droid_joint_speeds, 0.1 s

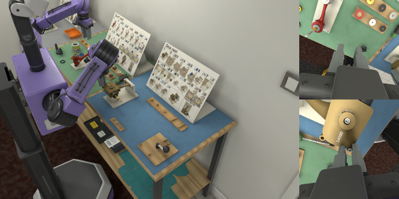R joints 131 -5 60 101 -30 -67 148, 357 94 115, 0 0 -100, -73 -68 0, 15. L joints 99 84 106 112 -18 -149 116, 406 403 257, 0 0 -100, 42 -91 0, 24. Torso joints 715. Base. Camera -10 -1050 1043, 38 64 -67, 86 -51 0

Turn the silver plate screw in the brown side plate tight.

[-0.31, 0.17, 0.21, 0.00, -0.31, -0.28, -1.11, 0.76, -0.01, 0.00, 0.00, -0.01, -0.01, 0.01, -0.01, 0.75, 0.001, 0.000, 0.000, 0.00]
